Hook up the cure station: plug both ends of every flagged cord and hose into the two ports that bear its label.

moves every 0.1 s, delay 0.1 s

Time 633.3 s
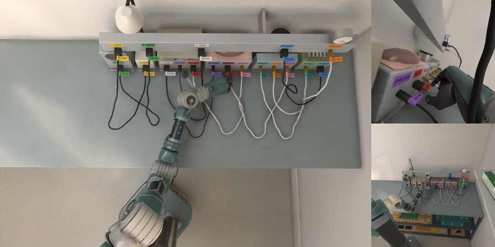C582 R547810340548574547578440515014t515526625i515567626m507544574r490541566l479539559e479796233

R502502508t500502500i500498500
R499499506i500499500
R499499503
hold
hold
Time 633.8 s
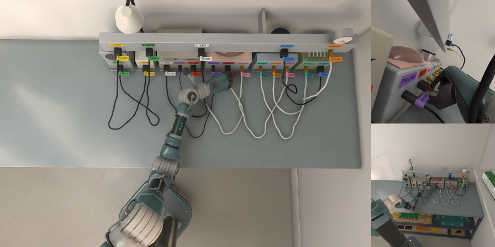C582 R548812344548574547579440515012t514528625i515565625m507544574r490541566l479539559e481794237

Ri500497500
Ri500495500
hold
Ri500495500
Rt501503499i500498499
R500499499t502511497i501492497m500500499r500500499l500500499
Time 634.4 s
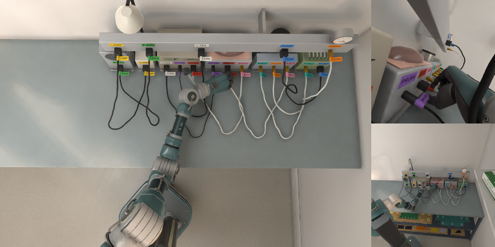C582 R548812344548574547578440515010t514528625i515561626m507544574r490541566l479539559e481794237

Rt503521494i503482493m500500497r500500497l500500497
Rt504528489i505474488l501500497
Rt504524490i505475488m500500497r500500497
Rt504525489i505475487m500500497r500500497l501501498
Rt503518493i504481492m500500497l500501498
